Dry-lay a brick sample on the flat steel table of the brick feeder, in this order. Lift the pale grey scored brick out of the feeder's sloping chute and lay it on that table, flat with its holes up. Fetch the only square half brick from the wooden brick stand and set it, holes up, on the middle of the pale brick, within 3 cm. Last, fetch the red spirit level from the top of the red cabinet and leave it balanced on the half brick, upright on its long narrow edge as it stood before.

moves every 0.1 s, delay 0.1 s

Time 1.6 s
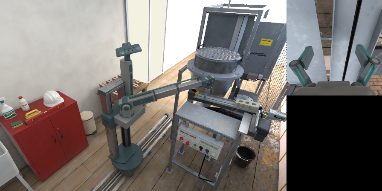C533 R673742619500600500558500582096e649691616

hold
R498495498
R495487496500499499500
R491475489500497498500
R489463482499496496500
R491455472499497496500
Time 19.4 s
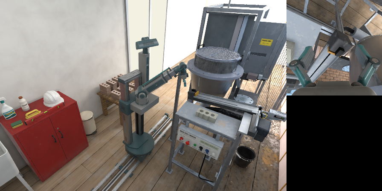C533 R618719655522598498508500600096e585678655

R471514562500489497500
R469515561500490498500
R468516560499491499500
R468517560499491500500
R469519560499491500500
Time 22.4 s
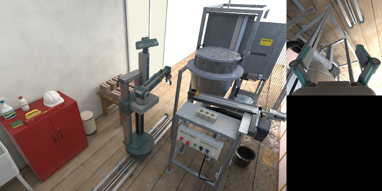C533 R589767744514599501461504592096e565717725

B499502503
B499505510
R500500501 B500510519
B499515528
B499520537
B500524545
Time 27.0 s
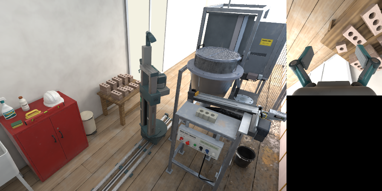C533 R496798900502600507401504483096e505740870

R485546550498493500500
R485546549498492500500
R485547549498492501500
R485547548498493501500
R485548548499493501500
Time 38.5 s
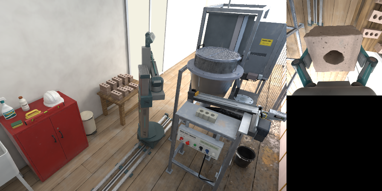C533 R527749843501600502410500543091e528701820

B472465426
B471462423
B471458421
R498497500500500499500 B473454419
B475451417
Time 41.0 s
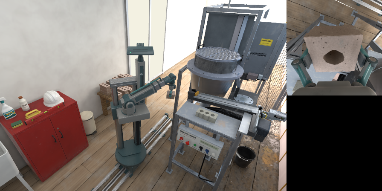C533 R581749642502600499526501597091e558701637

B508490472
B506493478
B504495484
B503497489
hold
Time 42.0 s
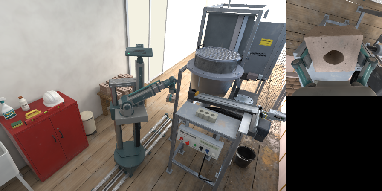C533 R579749625502600498535501594091e555701621

hold
R506493495
R513488489500501500500
R525480481500502500500
R533474475500503500500
R541469469500504500500
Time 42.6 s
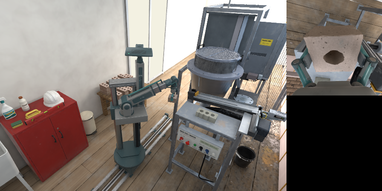C533 R585745621502600499536501593091e559699619

R545468465500504500500
R547468463500504500500
R548469462500504500500
R549470462500505500500
R550471461500505500500
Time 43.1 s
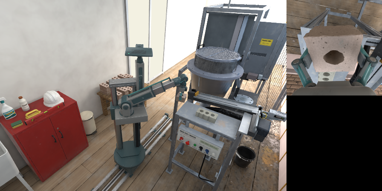C533 R605732606501600499542500591091e579687607

R550474461500505500500
R550476460500505500500
R551479460500505500500
R552482460500505500500
R553487459500505500500
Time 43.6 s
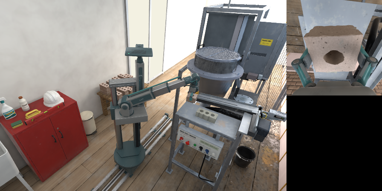C533 R627723589501600499549500587091e601677593

R553493459500505500500
R552502459500506500500
R551510460500506500500
R546521465500506500500
R539529470500505500500
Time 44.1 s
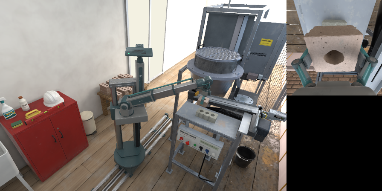C533 R650723572500600500556500583091e625675577

R528534478
R518534485500502500500
R508530492
R503524497
R500514500
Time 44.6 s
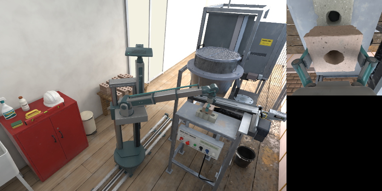C533 R660738564500600500559500581091e637687568

hold
hold
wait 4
R499496501
hold
hold
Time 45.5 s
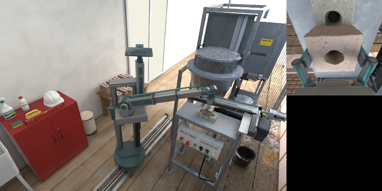C533 R660741564500600500559500581091e637691568

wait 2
R499499500
R499501500
R499503500
R500504500
R500504500
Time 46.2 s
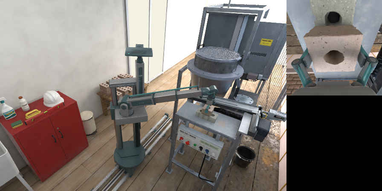C533 R660742564500600500559500581091e637692569

R500504500
R499504500
R499497500
hold
hold
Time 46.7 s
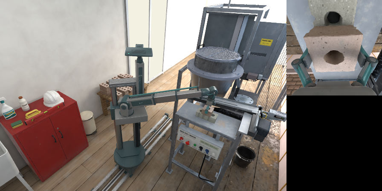C533 R660744564500600500559500581091e637694568

hold
hold
hold
R500499501500500500510
hold
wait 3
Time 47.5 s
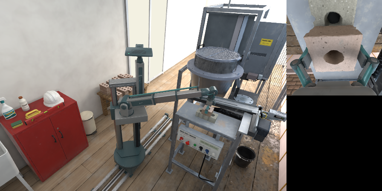C533 R660744565500600500559500581096e637693569

R500495499
R500486500
R499474500500501500500
R498467499
R489470495500502500500
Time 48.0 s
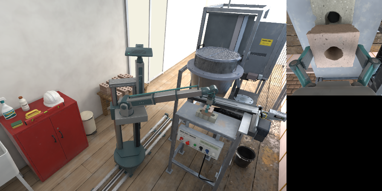C533 R660740565500600500559500581096e637690569

R477478488499503499500
R461487481498506499500
R450492476498508499500
R442494472498509500500
R439496470497510500500
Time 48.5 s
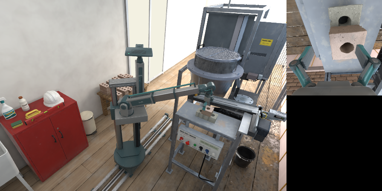C533 R649730559501600498564501577096e626682565

R437497470497510500500
R437498470497510499500
R437498470497510499500
R437500470497510500500
R437500470497510500500
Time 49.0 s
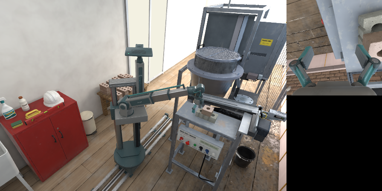C533 R622729546502600495575502566096e599682556

R437500471497509500500
R437500471498509500500
R437500471498510500500
R436501471497510500500
R436501471497510500500
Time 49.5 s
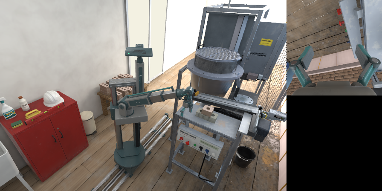C533 R595729533502600491584504555096e574683547

R436502472497510499500
R436501472498510499500
R436502473498510500500
R436502473498509500500
R436503474497509500500
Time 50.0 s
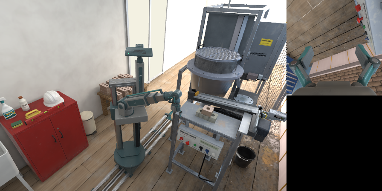C533 R568730520502599488591504541096e548685539

R435503474497510500500
R435503475498510500500
R435503476498510500500
R435503476498510500500
R435504477498510500500
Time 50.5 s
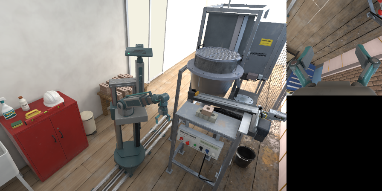C533 R540731508501599485596504528096e524687532

R434504478498510500500
R434504479498510500500
R433504480498510500500
R433505480499510501500
R433505482499510501500
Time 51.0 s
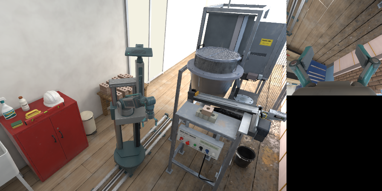C533 R511732499499598482599503513096e500690527

R433505483499510501500
R432505486499511501500
R431506487499511501500
R431506490500511501500
R431506492500511501500
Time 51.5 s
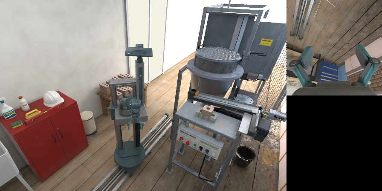C533 R482735492497598482600503498096e478692522

R431506495500511501500
R430507497500510502500
R430507501501510502500
R430506504501511502500
R431506507502511502500
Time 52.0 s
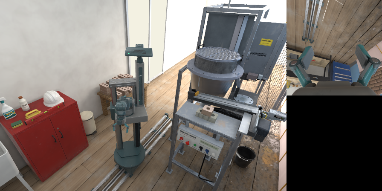C533 R452738489493598483598504482096e456695520

R431506511502511503500
R432506515502511503500
R433506518503511503500
R434505522503511503500
R435505525503511504500
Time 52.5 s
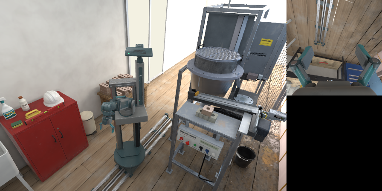C533 R422740494489599488594507467096e434697522

R436504529503511504500
R437503531504510504500
R438502534504510504500
R439502536505510504500
R441502538505510504500
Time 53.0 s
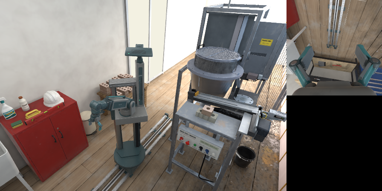C533 R395742506483598494587512453096e415698529

R442501539505510504500
R443500540505510504500
R443499542505510504500
R443498543505510505500
R444497543505509505500
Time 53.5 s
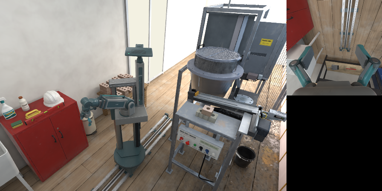C533 R370743523478598504579520441096e397699537

R444496544505509505500
R445496544505509504500
R445495544506509505500
R445494544506509505500
R446492542506508505500
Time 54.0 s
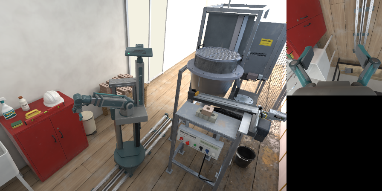C533 R346741542474596513569528433096e379698547

R448491540506508505500
R456492533506506504500
R466493525505505503500
R478495515504503502500
hold
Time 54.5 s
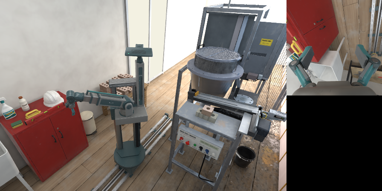C533 R325738558470593524559537429096e363696554

hold
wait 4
R500500499
hold
hold
hold
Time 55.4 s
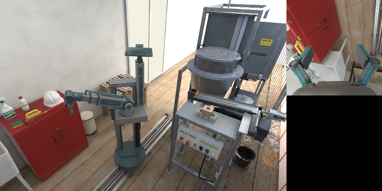C533 R323737559470592526558539429096e360695554

R493501505499499499460
R484501512499499498460
R472502521498498497460
R462502528497498496460
R454503534496497495465
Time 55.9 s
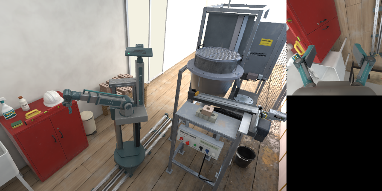C533 R316738564472593524560537429081e356695557

R449504538496497494500
R447506539496497494500
R446506539497497494500
R446507539497496494500
R446508539497496495500
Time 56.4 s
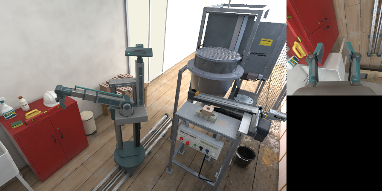C533 R294740580479596518566527430052e332694573

R446509538496496495500
R446510538496497495500
R445511537496497495500
R445513537497497495500
R446515536497496495500
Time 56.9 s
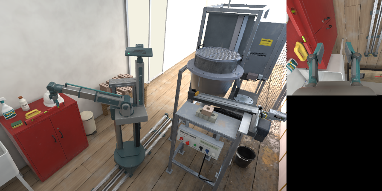C533 R270744596487599511572517432052e304695589

R446516536497496496500
R446518535496496496500
R445520534496497496500
R446523532497497496500
R446527530497497496500
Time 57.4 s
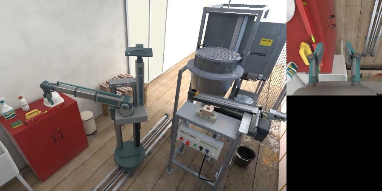C533 R247752611494600505576508436052e277700605

R448531527497496497500
R449535525497496497500
R454539519498497497500
R460542513498498498500
R470542506499499499500
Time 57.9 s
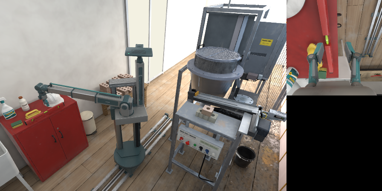C533 R225766621499600501580501440052e252711618

R479538501499499500500
R487532496
R492525495
R496517496
hold
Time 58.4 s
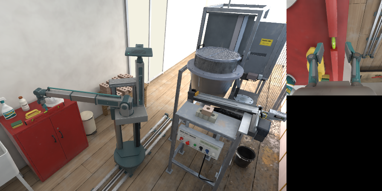C533 R217781621500600500580500441052e242725619

hold
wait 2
R500502500
R499504501500500499500
R499506501
R499507501
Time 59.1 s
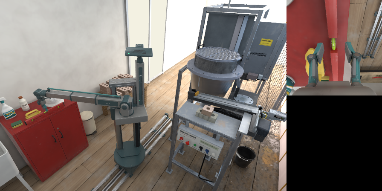C533 R217783621500600500580500440052e242728618

R499507500
R499507499
R499508499
R499508499
R499507499
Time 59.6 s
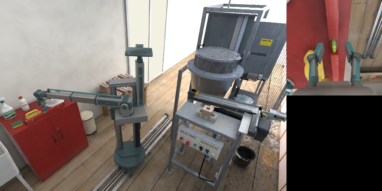C533 R216786621500600500580500441052e241730618

R499507499
R499507499
R500507499
R500507499
R500507499
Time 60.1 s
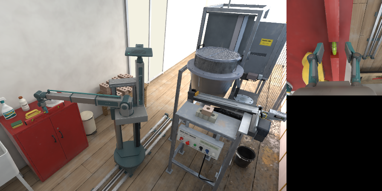C533 R216789620500600500580499441052e240733618

R499507499
R499507499
R499507499
R499507499
R499507499
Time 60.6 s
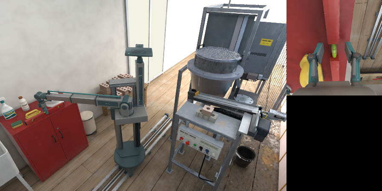C533 R216792620500600500580499441052e240736618

R499507499
R499507499
R499505499
R500503499
hold
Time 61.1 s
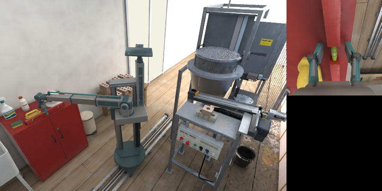C533 R215795619500600500580500441052e240739617

hold
hold
R500500500500499500460
R500500500500499500460
R500500500500500500460
R500500500500500500460
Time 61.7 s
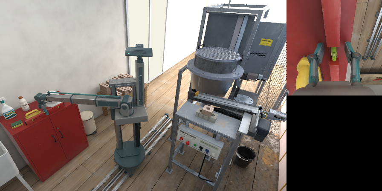C533 R215795619500600500581500441047e240739617

hold
hold
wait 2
R500499500
R500493500
R500485500
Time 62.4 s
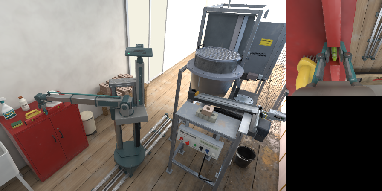C533 R215795619500600500581500441022e240739617

R505477496
R512472491500499500500
R524473481500498500500
R534475473500496500500
R544477466500496500500
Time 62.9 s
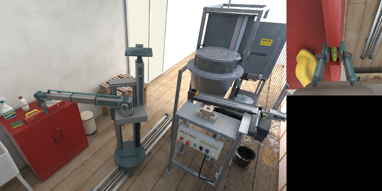C533 R220786615501600500582499442022e243731615

R549479462500495499500
R551480461500495499500
R552480460500494499500
R553482461500494499500
R553483460499494499500
